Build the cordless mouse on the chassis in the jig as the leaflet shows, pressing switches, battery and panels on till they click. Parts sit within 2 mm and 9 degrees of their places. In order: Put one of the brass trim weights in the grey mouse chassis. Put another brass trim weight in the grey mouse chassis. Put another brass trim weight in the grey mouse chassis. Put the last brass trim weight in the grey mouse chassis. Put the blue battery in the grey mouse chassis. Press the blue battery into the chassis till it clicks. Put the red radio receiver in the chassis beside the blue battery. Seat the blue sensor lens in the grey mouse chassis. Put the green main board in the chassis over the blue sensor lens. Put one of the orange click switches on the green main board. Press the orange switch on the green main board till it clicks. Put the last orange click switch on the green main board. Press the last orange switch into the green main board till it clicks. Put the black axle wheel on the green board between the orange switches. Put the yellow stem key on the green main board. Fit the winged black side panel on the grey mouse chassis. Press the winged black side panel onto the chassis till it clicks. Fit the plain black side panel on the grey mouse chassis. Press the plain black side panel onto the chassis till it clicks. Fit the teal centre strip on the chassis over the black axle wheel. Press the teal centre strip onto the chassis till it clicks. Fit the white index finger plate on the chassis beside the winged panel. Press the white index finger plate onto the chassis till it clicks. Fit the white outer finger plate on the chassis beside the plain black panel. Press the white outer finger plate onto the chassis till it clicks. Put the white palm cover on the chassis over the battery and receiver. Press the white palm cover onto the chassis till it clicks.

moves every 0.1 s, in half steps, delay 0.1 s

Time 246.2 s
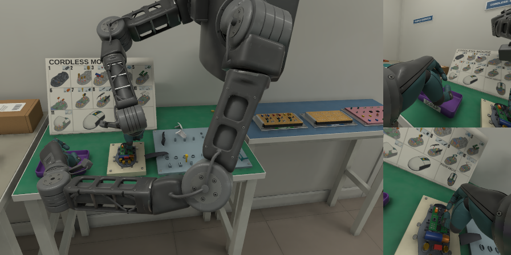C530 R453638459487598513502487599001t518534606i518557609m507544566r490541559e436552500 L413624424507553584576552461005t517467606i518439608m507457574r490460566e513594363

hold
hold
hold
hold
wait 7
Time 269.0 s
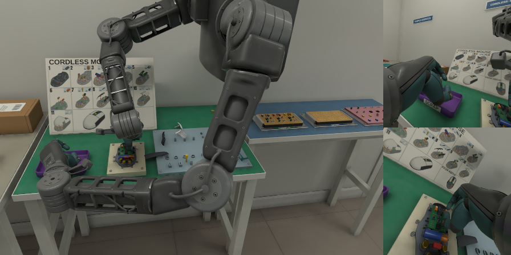C530 R453638459497597522496478597002t518533607i518556608m507544566r490541559e437553497 L413624424507553584576552461005t517467606i518439608m507457574r490460566e513595363

hold
hold
R499492497500508500500
R500484494500518500500
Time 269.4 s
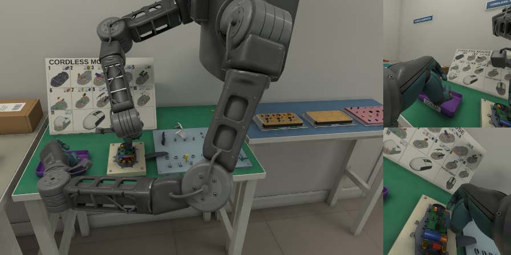C530 R453637460497597522496477597002t518533607i518556608m507544566r490541559e436552497 L413624424507553584576552461005t517467606i518439608m507457574r490460566e513595363

R499482489500534500500
R499488485500546500500e498496499
R499492483500554500500e497488497
R498492480500558500500e497494501
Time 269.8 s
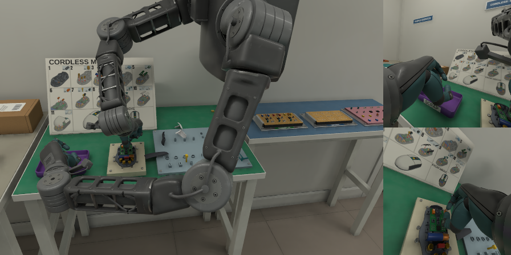C530 R453634457502597523521477595002t518533607i518556608m507544566r490541559e436552498 L414624424507553584576552461005t517467606i518439608m507457574r490460566e513595363

R499492483500558500500e500508515
R499494483500558500500e500514521
R498494479500556500500e500514519
R498496472498556499500e501514517
